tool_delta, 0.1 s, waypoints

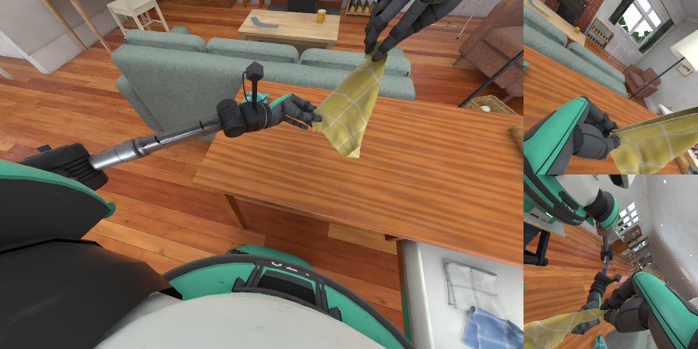R 193 164 330, -42 90 11, -85 -35 -39, 0, tips 11 41 124, 23 47 125, 4 52 126, -12 47 121, -28 49 109. L 131 325 350, 94 25 -22, -18 -18 -97, 0, tips 16 -39 125, 23 -52 126, 4 -46 125, -12 -47 122, -28 -49 109. Base. Head 15 54. Camera 1277, -3 87 49, 100 3 0

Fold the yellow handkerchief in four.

R504496498501497513500t506518493i497491496m500494497l500501500 L504501488500491504501t501480492i497513495m500504498r500499500l500500500 B500500500 E496501
